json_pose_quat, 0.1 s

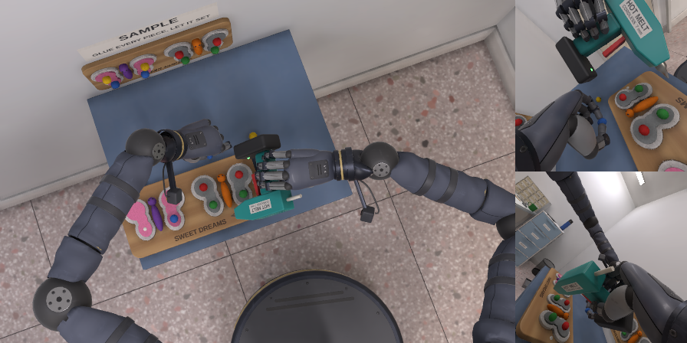R 476 98 943, 16 71 -69, -15 71 69, 22, tips 16 26 125, 21 64 125, 4 63 125, -12 61 122, -28 60 109. L 559 214 842, 0 0 -100, -22 98 0, 2, tips 18 -34 106, 18 -58 108, 7 -44 65, -10 -41 57, -21 -41 52. Base. Camera 318 136 2164, 14 -2 -99, -13 -99 0
{"right": {"position": [0.476, 0.098, 0.943], "rotation": [0.106, -0.040, 0.918, 0.380], "gripper": 0.022, "thumb": [0.016, 0.026, 0.125], "index": [0.021, 0.064, 0.125], "middle": [0.004, 0.063, 0.125], "ring": [-0.012, 0.061, 0.122], "little": [-0.028, 0.060, 0.109]}, "left": {"position": [0.559, 0.214, 0.842], "rotation": [0.002, -0.111, 0.994, -0.001], "gripper": 0.002, "thumb": [0.018, -0.034, 0.106], "index": [0.018, -0.058, 0.108], "middle": [0.007, -0.044, 0.065], "ring": [-0.010, -0.041, 0.057], "little": [-0.021, -0.041, 0.052]}, "base": [0.000, 0.000, 0.000]}

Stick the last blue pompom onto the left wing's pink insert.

{"right": {"position": [0.478, 0.118, 0.945], "rotation": [0.108, -0.040, 0.917, 0.381], "gripper": 0.007, "thumb": [0.015, 0.060, 0.112], "index": [0.020, 0.048, 0.119], "middle": [0.004, 0.055, 0.121], "ring": [-0.011, 0.057, 0.120], "little": [-0.028, 0.059, 0.109]}, "left": {"position": [0.528, 0.252, 0.843], "rotation": [0.000, -0.110, 0.994, 0.000], "gripper": 0.000, "thumb": [0.018, -0.037, 0.105], "index": [0.019, -0.053, 0.106], "middle": [0.007, -0.045, 0.063], "little": [-0.021, -0.041, 0.051]}}
